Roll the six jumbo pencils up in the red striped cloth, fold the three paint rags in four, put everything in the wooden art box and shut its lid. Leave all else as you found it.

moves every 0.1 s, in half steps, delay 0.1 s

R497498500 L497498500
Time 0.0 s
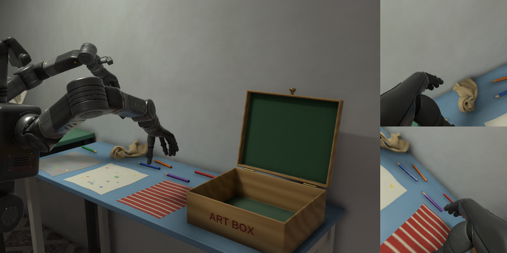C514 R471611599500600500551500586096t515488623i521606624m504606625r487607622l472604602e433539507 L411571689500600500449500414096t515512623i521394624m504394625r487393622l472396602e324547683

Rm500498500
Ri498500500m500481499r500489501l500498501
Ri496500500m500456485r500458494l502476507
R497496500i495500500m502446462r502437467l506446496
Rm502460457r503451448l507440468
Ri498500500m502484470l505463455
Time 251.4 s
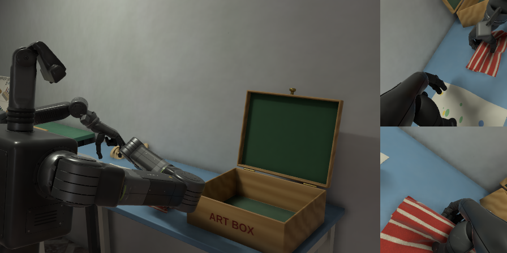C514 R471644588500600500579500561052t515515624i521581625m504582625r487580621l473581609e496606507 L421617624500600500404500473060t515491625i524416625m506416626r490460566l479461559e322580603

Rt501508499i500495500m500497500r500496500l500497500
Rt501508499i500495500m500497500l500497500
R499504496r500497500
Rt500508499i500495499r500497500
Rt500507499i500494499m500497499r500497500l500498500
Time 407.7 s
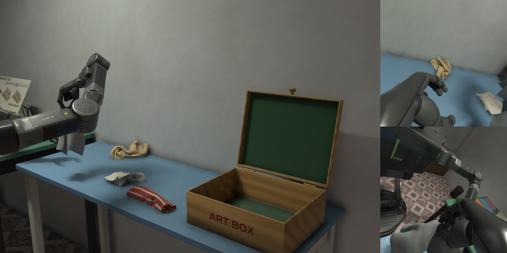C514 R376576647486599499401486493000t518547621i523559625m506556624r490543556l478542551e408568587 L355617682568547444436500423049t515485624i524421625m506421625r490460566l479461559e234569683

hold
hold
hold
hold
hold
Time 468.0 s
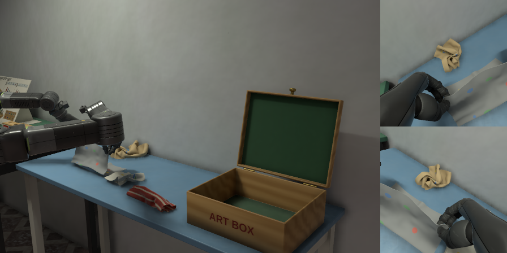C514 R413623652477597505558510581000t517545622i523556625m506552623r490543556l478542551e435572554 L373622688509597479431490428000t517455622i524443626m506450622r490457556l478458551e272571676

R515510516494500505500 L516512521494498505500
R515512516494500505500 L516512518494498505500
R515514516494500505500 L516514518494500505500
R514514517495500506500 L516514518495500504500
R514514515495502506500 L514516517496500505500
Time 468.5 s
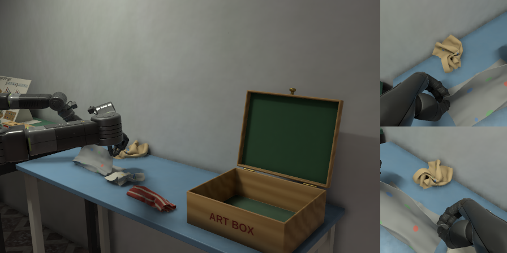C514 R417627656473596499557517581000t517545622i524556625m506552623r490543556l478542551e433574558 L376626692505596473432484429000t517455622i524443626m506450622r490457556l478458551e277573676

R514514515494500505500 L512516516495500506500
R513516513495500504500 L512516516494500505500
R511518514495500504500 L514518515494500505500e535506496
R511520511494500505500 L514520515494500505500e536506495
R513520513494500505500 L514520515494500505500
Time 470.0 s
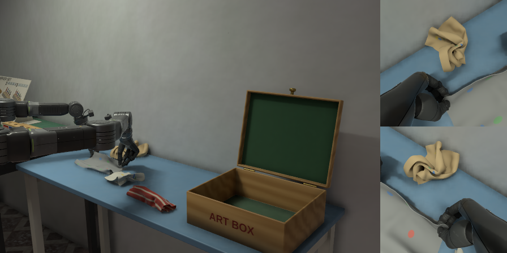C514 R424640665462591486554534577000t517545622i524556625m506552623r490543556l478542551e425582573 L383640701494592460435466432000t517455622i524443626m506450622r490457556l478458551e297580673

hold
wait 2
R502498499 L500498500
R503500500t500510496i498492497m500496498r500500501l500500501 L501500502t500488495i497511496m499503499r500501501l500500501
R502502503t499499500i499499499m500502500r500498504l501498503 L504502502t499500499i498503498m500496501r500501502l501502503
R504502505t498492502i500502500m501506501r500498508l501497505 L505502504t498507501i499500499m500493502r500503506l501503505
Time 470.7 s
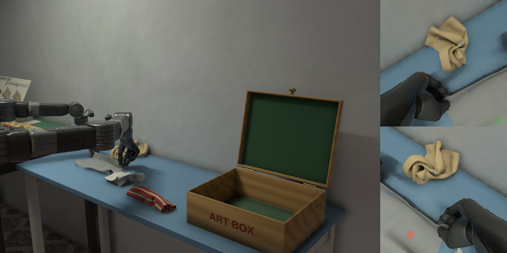C514 R424641665462591486554534577000t517545622i523556625m506552623r490543557l478542552e424583573 L384641702494592460435466432000t517455622i524443626m506450623r490457557l478458552e298581673

R505498506t498484503i501508501m501512502r500499505l500499504 L506498505t498515502i500494500m501487503r500502505l500501504
R505496506t498488503i501504501m501507502r500500502l500499503 L508496507t498511502i500497500m501492502r500501504l500501503
R506494508t500489501i500507500m500508501r500500502 L508494507t499511501i500493500m500491501
R507492509t500498500i500501500m500501500l501500502 L508492507t500503500i500498500m500498500r500500502l501500502
R507486509t500494500i500506500m500506500r500500502l501500502 L508486507t500506500i500493500m500494500r500500502
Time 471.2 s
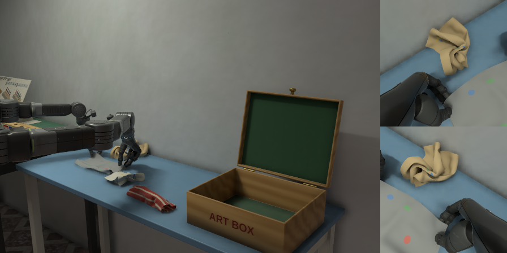C514 R426641668462591486554534577021t515529625i524564625m507565625r490541564l479539557e422583576 L386641704494592460435466432020t515471624i523437625m506436625r490460563l479461557e302581671

R505480509t500499500i500501500m500501500r500500502 L508480507t500502500i500497500m500498500r500500502l500500502
R505474506t500494500i500506500m500506500l500500502e485484517 L506474505t500507500i500493500m500493500r500500502l500500502
R504468505t500499500i500501500m500501500l500500501e488480514 L505468504t500502500i500498500m500498500
R501458502t500494500i500506500m500506500 L503458500t500507500i500493500m500494500
R499454496t500494500i500506500m500505500 L499452496m500495500
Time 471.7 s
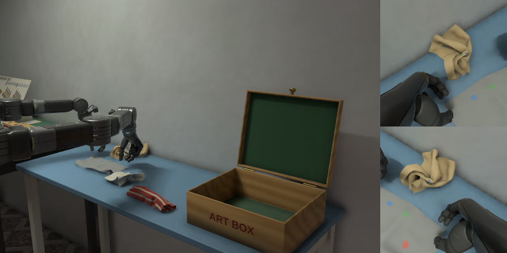C514 R427635670462591486554534577030t515524625i524569626m507570626r490541566l479539560e420579579 L388634706494592460435466432032t514476624i524430625m506430625r490460566l479461560e305579670

R495448491i500505500 L494448492m500496500
R493452488 L489454489
R491470489 L491470492
hold
hold
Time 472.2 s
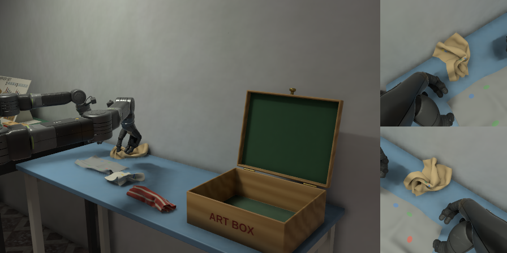C514 R426626668462591487554534577040t514519625i524574626m507574626r490541566l479539560e422575577 L386626705494592461435467432040t514481624i524425625m507426626r490460566l479461560e303574671

hold
hold
B496500500
B484500500
B470500501
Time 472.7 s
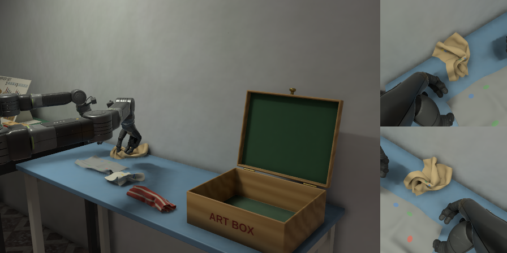C514 R425627667461591486554535577040t514519625i524574626m507574626r490541566l479539560e420575575 L386627703494591460435466432040t514481624i524425625m507426626r490460566l479461560e301574669

L493490491 B464500501
B470500501
B485500500
hold
hold
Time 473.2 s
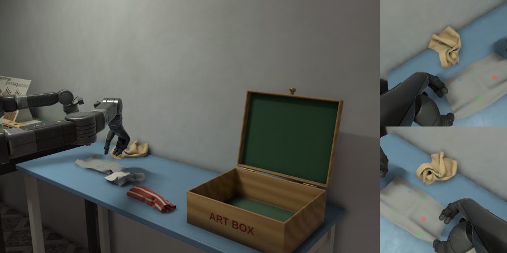C514 R416625656462592487554533577040t514519625i524574626m507574626r490541566l479539560e412575566 L376624693495592461435467432040t514481624i524425625m507426626r490460566l479461560e293574660

hold
hold
hold
hold
hold
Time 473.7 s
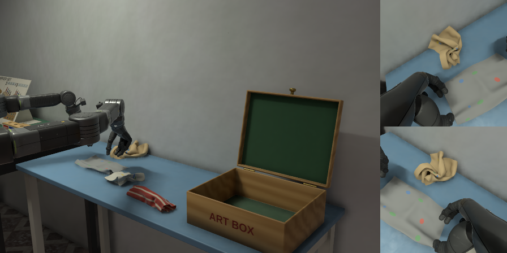C514 R417626658462592487554534577040t514519625i524574626m507574626r490541566l479539560e413575566 L377625694495592461435467432040t514481624i524425625m507426626r490460566l479461560e293574660

hold
hold
hold
R495502496501496502500 L498502491500498497500
R490510500501490502500t501501500 L499510486500496497500t501500500i500501500
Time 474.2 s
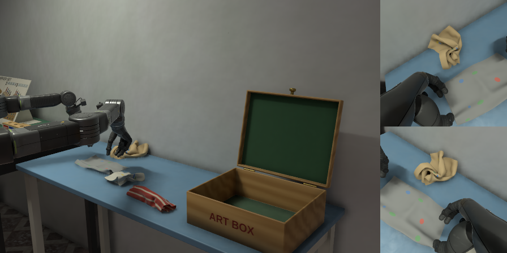C514 R417626658462591486554534577040t514519625i524574626m507574626r490541566l479539560e413575566 L378626694494592460435467432040t514481624i524425625m507426626r490460566l479461560e294574660

R486520501502484503500 L498520478501494494500
R482522504504480505500i500499500m500499500 L499524476499492493500t500499500m500501500
R480524503502478506500 L498526471498492491500t500499500
R477526503502478506500 L499526470498492491500
R481528502504480505500 L499528473501492492500
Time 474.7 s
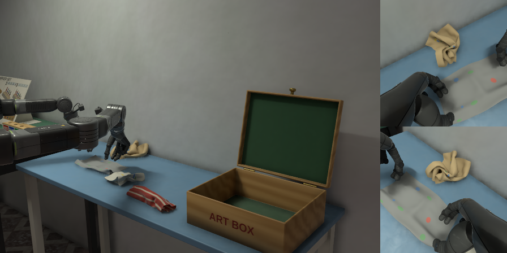C514 R413632659461590481538535586038t515520625i524573626m507573626r490541566l479539560e411580569 L378632688503592460437470428038t515480624i524426625m506427625r490460566l479461560e286578663

R487528500504486505500 L500528474499492493500
R492526499502492503500 L501526484
R494524499 L500526490
R499518498 L499522496
R499510498 L500514497502500499500
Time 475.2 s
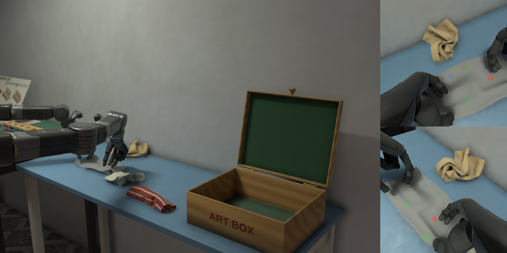C514 R411639659460589480531534589038t515520625i524573626m507573626r490541566l479539560e409584570 L378639685507591460439472426038t515480624i524426625m506427625r490460566l479461560e283581663

R499504496 L499506498
hold
L499498498
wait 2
R498500497 L500500497
R498504497499498498500 L500502497
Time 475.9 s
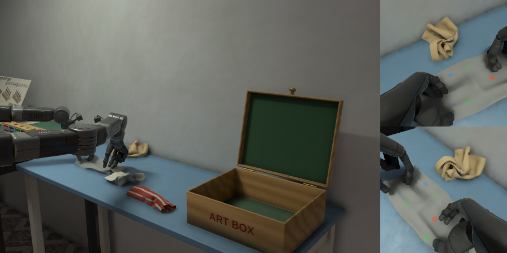C514 R411640659460589480532534589038t515520625i524573626m507573626r490541566l479539560e409585570 L378641685508591460439473426038t515480624i523426625m506427625r490460566l479461560e283583663

R498506497 L500504497
R496506498 L500504497
R498504497
L499502496
R497504492m499502501 L499502496498502501500
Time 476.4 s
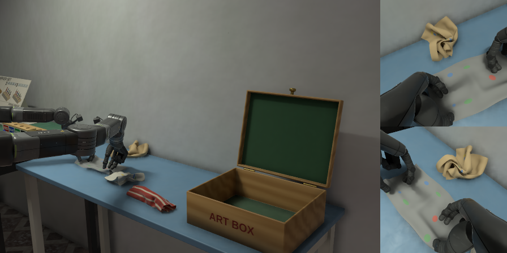C514 R410642659461590479531534589038t515520625i524573626m507572625r490541566l479539560e409586570 L379642685508592460439473425038t515480624i523426625m507428625r490460566l479461560e284583663

R494502489500502500500 L501502494498504501500
R492502483500504500500m499503501
R488500479500504500500 L502500496500506500500m499498501
R486500475500504500500m500503501 L502500496500508500500
R483498472501506502500m500503501 L504500495498508501500m500497501
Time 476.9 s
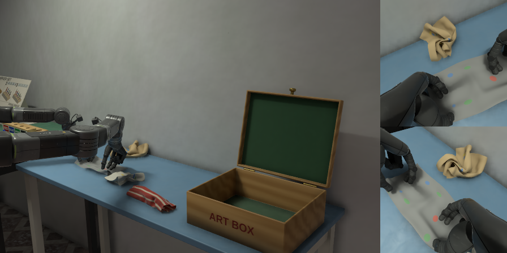C514 R409641657461590481533533588038t515520625i524573626m506573625r490541566l479539560e413586565 L379642685506591460436473428037t515480624i523426625m506429625r490460566l479461560e285584663

R482498471503506500500 L504500492498508501500m500496501
R481496469502506499500 L504500492498508501500
R479496470502506499500 L504500492501510502500m500496501
R479496470500506500500m501501500 L505500494500510500500m501496501
R481496472501506502500 L507500492498508501500
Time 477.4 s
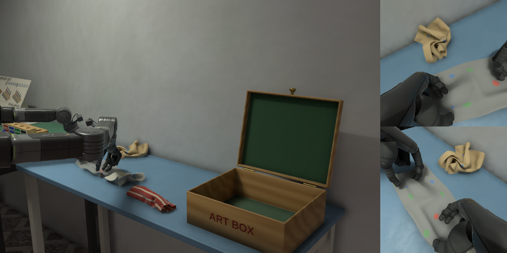C514 R404641650460591485538531587040t515520625i524573626m506575626r490541566l479539560e419586556 L380642684502592460432472433038t515480624i524426625m506428625r490460566l479461560e287584662

R479498473501506502500 L507500489498508501500
R478500474502506499500m500498500 L507500489500510500500m500496502
R475502474502506499500 L507500489500510500500
R475502474502506499500 L507500489498508501500
R475502474502506499500 L506500488498508501500
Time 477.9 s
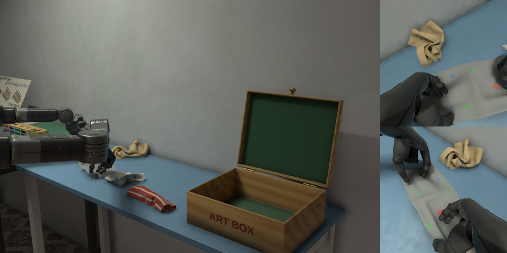C514 R399641645460591488542530585039t515520625i524573626m507574626r490541566l479539560e422586551 L382641682500591459427472437039t515480624i523426625m506426625r490460566l479461560e289585662

R474504477502506499500 L507502487498510501500
R474504477500506500500m499500500 L507500487500510500500
R474504477500506500500 L507500487500510500500m500498501
R477502477500506500500 L507500487498508501500
R477498477500506500500 L509500485498508501500
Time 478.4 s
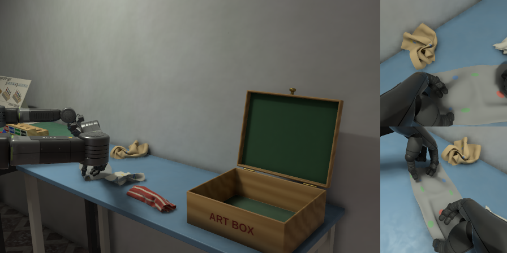C514 R394642639460591491547528583038t515520625i524573626m506572625r490541566l479539560e424586547 L384641680496591459423472443039t515480624i523426625m506426626r490460566l479461560e292585661

R478496479500506500500m500502501 L509498485498508501500
R476496478502506499500 L509498485500510500500
R475496481502506499500 L509498483500510500500m500498500
R481498485 L506498485500508500500
R489498493500502500500 Lm500499500
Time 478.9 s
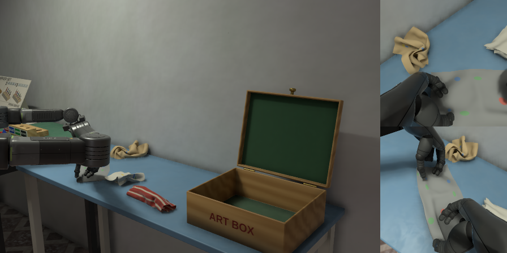C514 R388641635461592495552527581039t515520625i524573626m506574626r490541566l479539560e426586544 L386641677493591459419471449039t515480624i523426625m506426626r490460566l479461560e295586659

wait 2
Rm501500500 Lm501500500
Lm501501500
R495498496501500502500 L500500497
R492500493501502502500 L502500496m500501500
R487502490501504502500 L505500494498504501500
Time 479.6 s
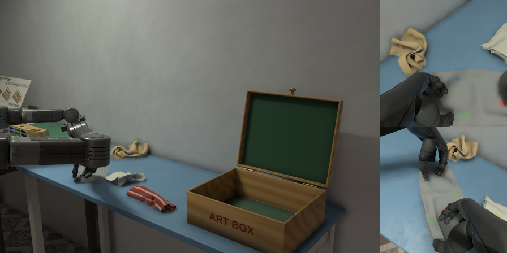C514 R387641634460592495553527581039t515520625i524573626m507574626r490541566l479539560e426587543 L387641676492591459418471451039t515480624i523426625m507426626r490460566l479461560e296586659

R481502489500506500500m499499500 L504500489498506501500m499500500
R476504488502506499500 L506500485500506500500
R475502487502508499500 L505500484500506500500
R473498485500508500500m500501500 L508498481500508500500
R473496485500510500500 L508498481498510501500m500498500
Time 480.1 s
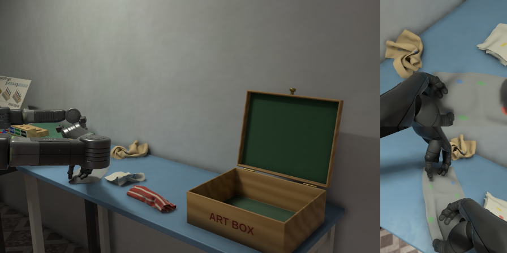C514 R382642631460592499557526578038t515520625i524573626m506572625r490541566l479539560e426588543 L388641673489591459416470455038t515480624i523426625m506428625r490460566l479461560e298586658

R472496487500508500500 L510496480500510500500
R473496488500508500500m500501500 L508496478500508500500
R473496488500508500500 L507496479500508500500m500498501
R473498491500510500500 L507496477500508500500
R470500491500510500500 L507496477500508500500m500500501
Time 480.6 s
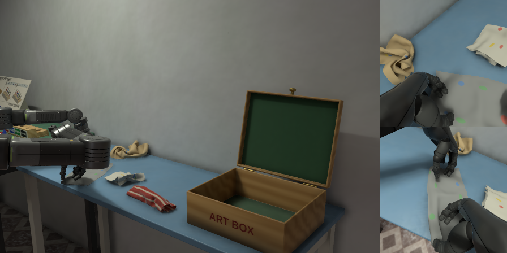C514 R376641628461592502563525573039t515520625i524573626m506574625r490541566l479539560e425588544 L391641668486591460413470462039t515480624i523426625m506426625r490460566l479461560e301586657

R473502491500508500500 L506498475498508501500
R471502492502508499500 L506498475498508501500m500501500
R474502492502508499500 L505500474500508500500
R472500494500508500500m500500501 L505500474500510500500
R475498494500508500500 L505498474500510500500
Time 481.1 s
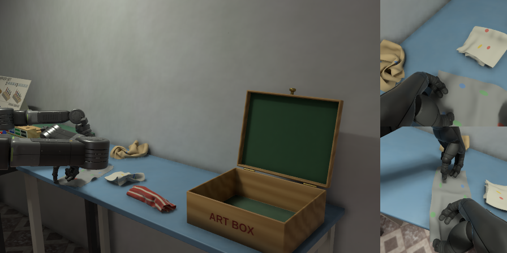C514 R370642627461592506568525569039t515520625i524573626m506574625r490541566l479539560e424590547 L393641663483590461411469467038t515480624i523426625m506427626r490460566l479461560e303587656

R478496494500508500500 L506496475500508500500
R481496495500508500500 L504496479500506500500
R485496497500506500500 L502496483500504500500
R488496497500504500500 L501498484500504500500
R493498498 L499500488
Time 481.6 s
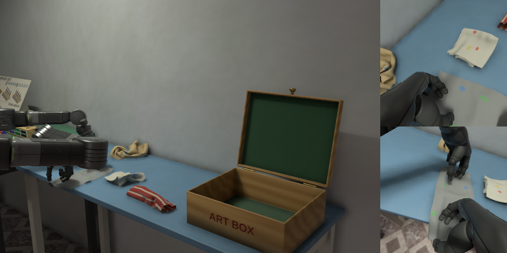C514 R365642626462592508573525564039t515520625i524573626m506574626r490541566l479539560e422591551 L394641658480590462409469473038t515480624i524426625m506427626r490460566l479461560e304587655

hold
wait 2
R497498500 L499498498
R494500499 L499500496
R492500499m500500499 L500500490
R492502499 L500500487
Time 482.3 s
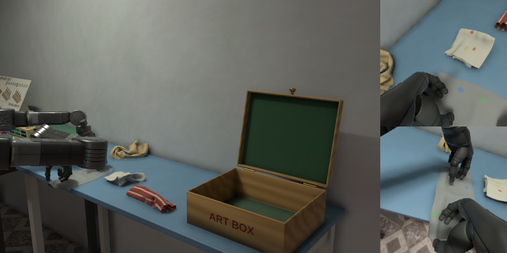C514 R364642626462592509573525563039t515520625i524573626m506574626r490541566l479539560e421591551 L394641656480590462409469474038t515480624i523426625m506427625r490460566l479461560e304587655

R492502499 L501498489m501499500
R492502499 L501498489m501498500
R493502498
Rm500501501 L501498494
L499500498
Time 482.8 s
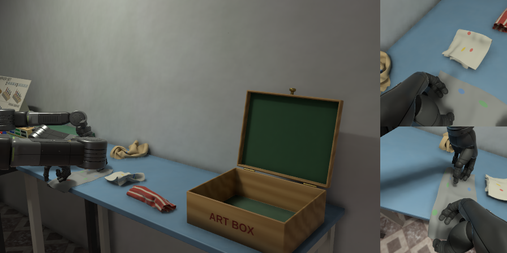C514 R362642626462592509573524563038t515520625i524573626m506573624r490541566l479539560e421591552 L395641654480590462409469474038t515480624i524426625m507427625r490460566l479461560e304587655

hold
Lm499499500
Rm500502502
Lm499499501
R497498500i500501500m500503502 L499496498t500501500m500498501
R497488500 L499484498m500497501
R499476498500500500500t500499500m500504501 L496470498i500499500m500496501
R507472489506498498500i500501500m500504500 L485464497501494494500t500501500m500498500
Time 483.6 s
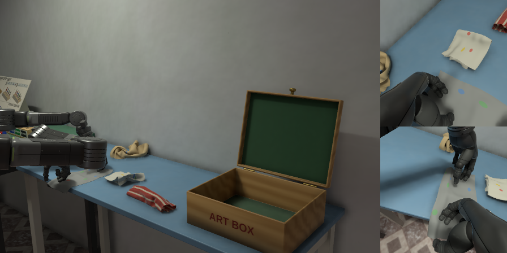C514 R362641626462592508573524563039t515520625i524574626m506574626r490541566l479539560e421591553 L395641654480590462409469474039t515480624i524426625m506426625r490460566l479461560e304587655

R518474481512494493500m500501499 L471470492503486488500t500501500i500498500
R525484473518490491500t500498500i500502500 L461478490506480482500
R526490472520488490500 L457484488505480481500t500502500
R528496471520488490500t500498500m500501500 L457490488505480481500i500499500
R529494472520488490500i500501500 L456492486505478481500t500502500i500499500m500499500
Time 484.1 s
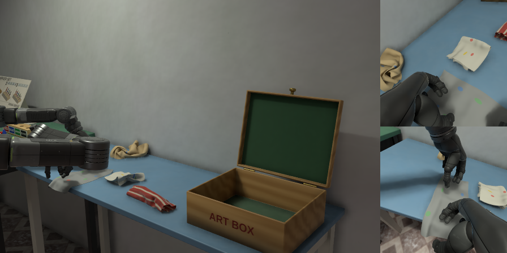C514 R367637621467593518570512571043t515518625i524576626m506576626r490541566l479539560e426590541 L388634652496593464410481461043t515482624i524424625m506424625r490460566l479461560e286586662

R531494471521488491500t500498500i500502500e522500430 L456492486504478479500e427498517
R529496469521488491500m500501500 L456490486504478479500t500501500i500498500m500499500
R529496469521486488500t500498500i500502500m500502500 L456492486505478481500i500499500
R527496469521488488500 L456492483505478481500t500502500i500498500m500499500
R522498473521490488500t500498500m500502500 L456492486505480481500m500499500
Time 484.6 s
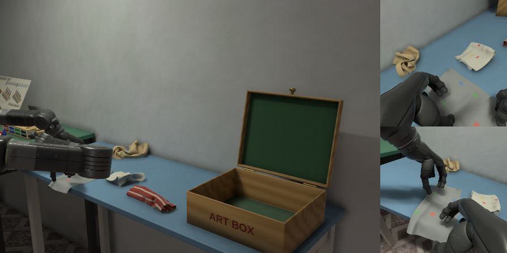C514 R375636615472591531562492578048t515516625i524578626m506578626r490541566l479539560e430591523 L378633649519594471417499444046t515484624i524423625m506423625r490460566l479461560e269587665

R514502476520492490500i500501500 L456492486505480481500m500498500
R506504482519494485500t500498500i500502500m500501500 L458494485505478481500
R498506484521498484500 L458494482507478479500t500502500i500499500
R492510486521500484500t500498500m500501500 L463496478510484480500m500499500
R490510487521500484500i500501500m500502500e493530488 L466502473515492481500i500498500m500498500
